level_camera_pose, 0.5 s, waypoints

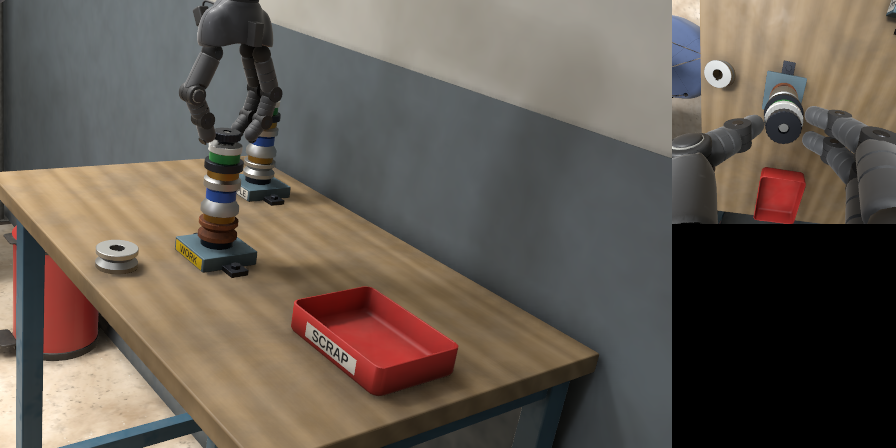R -114 296 1132, 0 100 0, 72 0 69, 43, tips 0 -34 177, 15 32 178, -15 32 178. Camera 497, 5 35 94, 99 -14 0
R472574533500600500572500569043t500500500i500500500m500500500

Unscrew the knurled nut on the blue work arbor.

R472574533500600500571500571033t500506499i500495500m500495500
